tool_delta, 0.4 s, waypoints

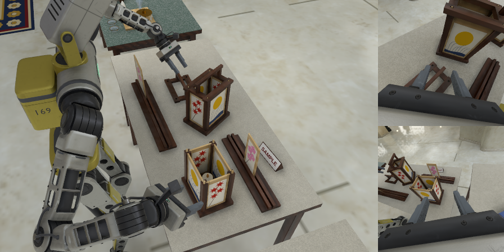R 1 759 441, 58 57 58, 71 -1 -70, 60. L -37 962 1251, 58 69 -43, -60 0 -80, 51. Base. Camera 1860, 0 74 67, 100 0 0

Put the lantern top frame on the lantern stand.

R500500500 L454472510463500536497 B500500500
